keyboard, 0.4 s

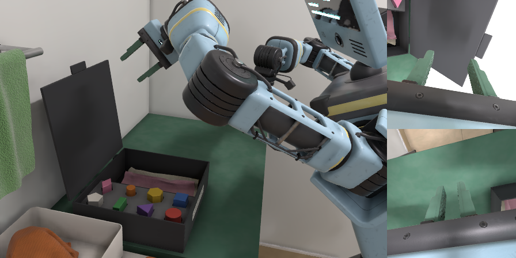R 248 415 1075, 0 100 0, -22 -1 -98, 20. L -140 212 861, -73 67 16, -65 -74 14, 57. Base. Camera 629, 2 40 92, 100 -6 0

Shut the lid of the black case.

L> a26 f1 w6 z15
